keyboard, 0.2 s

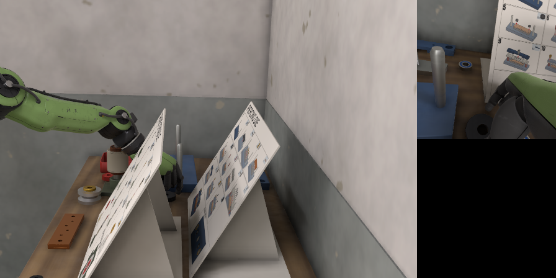R -93 487 1369, 11 94 33, 94 0 -33, 34, tips 15 13 125, 16 81 126, 6 43 70, -10 41 62. Base. Camera 518, 1 25 97, 100 -3 0

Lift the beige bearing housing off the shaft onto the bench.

> r37 e4 z11 thumb 0 -8 0 index 0 8 0 middle 0 0 4 ring 0 -1 4
